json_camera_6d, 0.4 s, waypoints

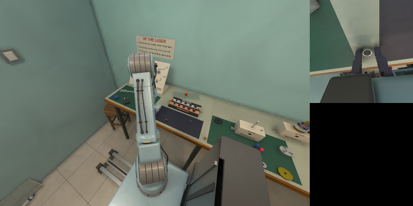R -29 67 860, 0 74 67, 87 33 -37, 28. Base. Camera 648, 0 -73 -68
{"arm": {"position": [-0.029, 0.067, 0.860], "rotation": [0.493, -0.589, 0.641, 0.870, 0.330, -0.366], "gripper": 0.028}, "base": [0.000, 0.000, 0.000]}

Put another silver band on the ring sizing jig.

{"arm": {"position": [-0.029, 0.067, 0.859], "rotation": [0.485, -0.589, 0.646, 0.874, 0.327, -0.359], "gripper": 0.000}, "base": [-0.001, 0.000, 0.000]}
